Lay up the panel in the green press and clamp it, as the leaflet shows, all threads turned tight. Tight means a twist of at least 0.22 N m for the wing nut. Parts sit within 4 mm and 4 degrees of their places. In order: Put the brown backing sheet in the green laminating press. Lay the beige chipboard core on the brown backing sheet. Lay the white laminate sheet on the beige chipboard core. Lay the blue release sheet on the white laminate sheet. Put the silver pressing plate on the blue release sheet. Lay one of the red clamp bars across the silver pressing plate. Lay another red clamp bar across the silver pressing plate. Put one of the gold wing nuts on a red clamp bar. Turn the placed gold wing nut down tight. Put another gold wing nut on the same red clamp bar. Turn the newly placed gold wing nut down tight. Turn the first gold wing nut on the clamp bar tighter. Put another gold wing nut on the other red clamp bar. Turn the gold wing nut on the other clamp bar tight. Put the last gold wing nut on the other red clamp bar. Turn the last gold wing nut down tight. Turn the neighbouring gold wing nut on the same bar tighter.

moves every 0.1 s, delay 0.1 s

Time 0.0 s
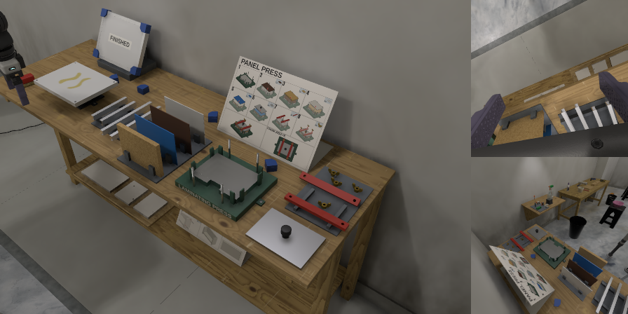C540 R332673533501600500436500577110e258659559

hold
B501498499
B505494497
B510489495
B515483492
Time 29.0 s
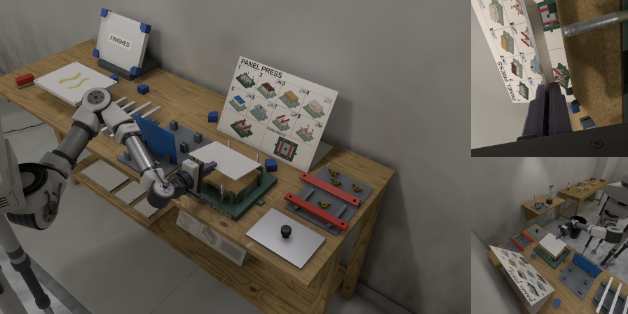C540 R483721509560521577487598483003e394680531

hold
hold
R501508501502500499500
R502517501503499497500
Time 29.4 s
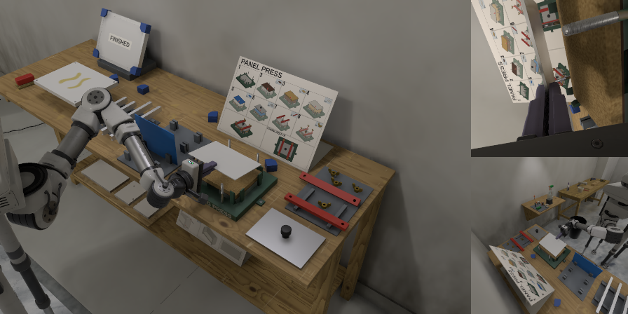C540 R483723509561520577488598484003e394681531

R502521500503499497500
R501519500503499497500
R501515500503500498500e511505496
R500511500502500499512e508499495
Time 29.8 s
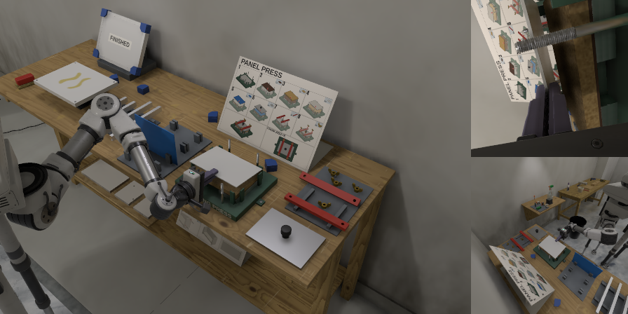C540 R483731509560514579492599489003e400685530

R500506500e504498497
hold
hold
hold
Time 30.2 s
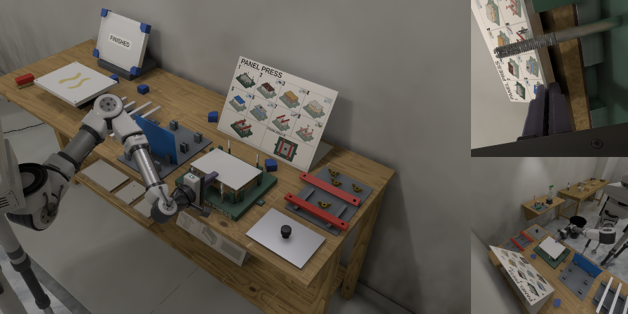C540 R483732509560513579492599489013e401685529

hold
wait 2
R500500501495500504500
R501501501490500508500
R500501501486500511500
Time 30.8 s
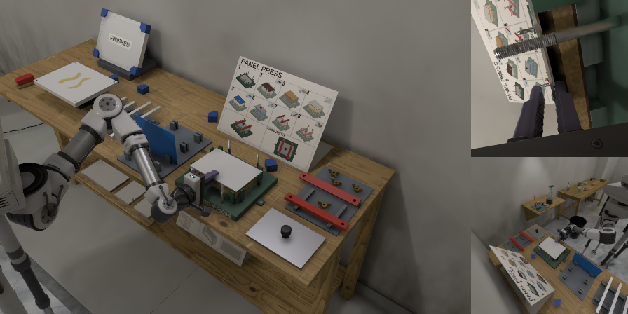C540 R484732510560520578488598484015e398684530

R500502500484500512500
R498502498484500512500
R496502495486500511500
R495503493490500508500
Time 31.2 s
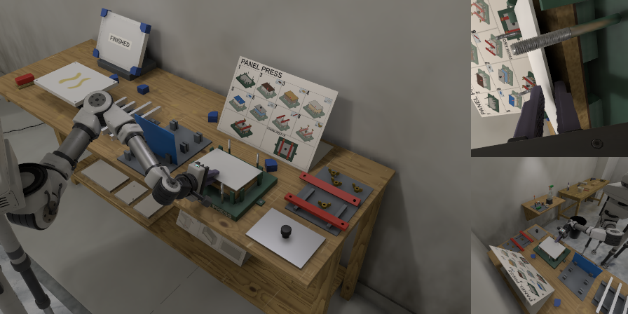C540 R483733509554547570472588462014e392684533

R494504491493500506500
R491504489493500505500
R489501487492500506500
R492485491489499509500
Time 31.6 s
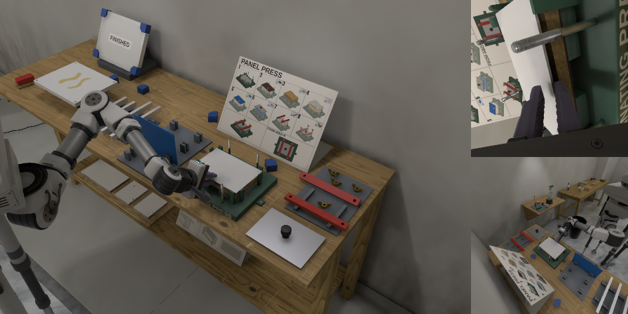C540 R480734505549560563464580452015e391685533

R496472496486499512500
R496466501483500514500
R492465507481500515513
R482469522482500514500e480503507
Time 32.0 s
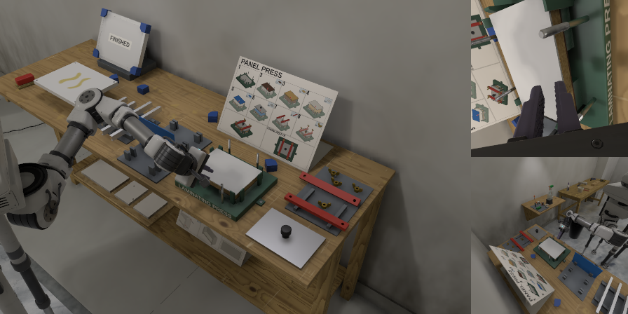C540 R477722504536580547451559436015e386682534

R471475536483501513500e469508511
R464482545485501512500e461504510
R461485547487500511500e458494505
R460487548487500511500e464496503
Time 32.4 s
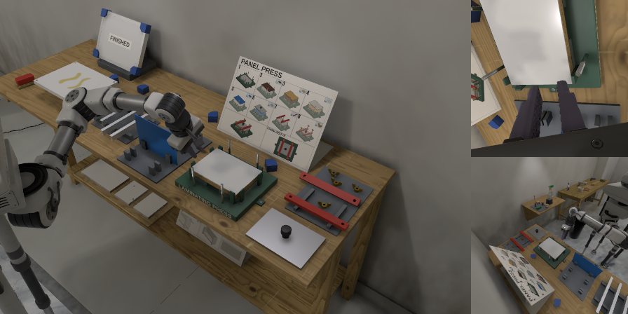C540 R462711522518596523441529424028e370683538

R461487548487500511500e469493500
R463488545488500510500e475488497
R467488540490500509500e483491497
R476492529493501507500e492496498
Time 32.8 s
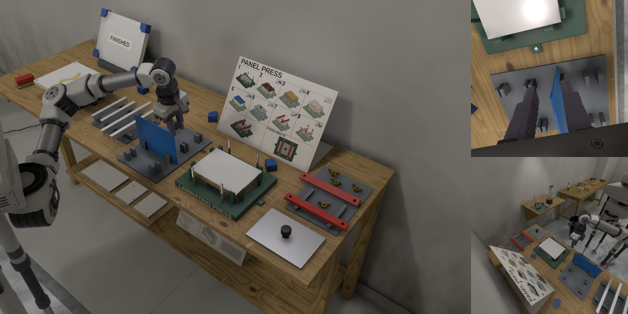C540 R447706539505600506438508422028e359680537

R486496518496500504500e495494497
R493498508499500502500e497495498
Re499497499
hold
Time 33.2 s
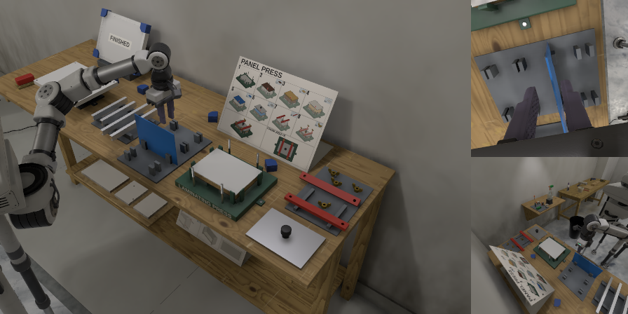C540 R441704546500600500438500422028e358678536

hold
R494504505
R487510511
R478517518499499500500
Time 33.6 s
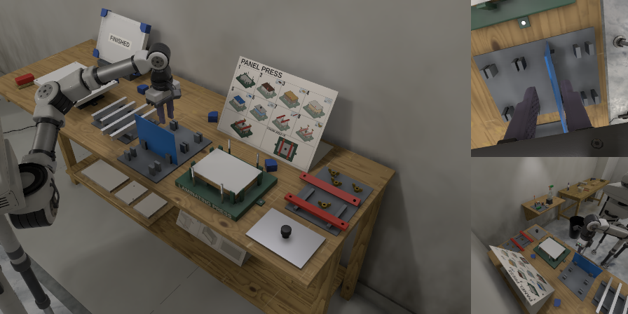C540 R439706548500600500438500422028e355679537

R473522522e470503498
R474524521e471500496
R479523516
R489520509
